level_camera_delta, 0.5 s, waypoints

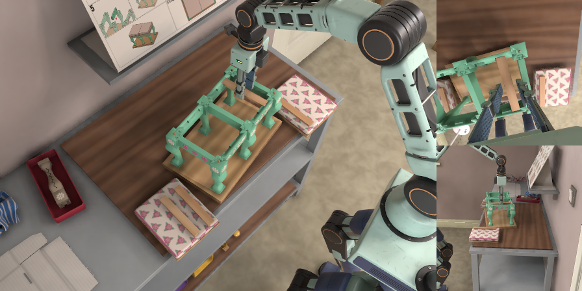R 99 984 796, 0 100 -1, 58 1 82, 38. Base. Camera 1966, 2 85 52, 100 -2 0

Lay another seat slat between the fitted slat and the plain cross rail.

R560469511500508500500
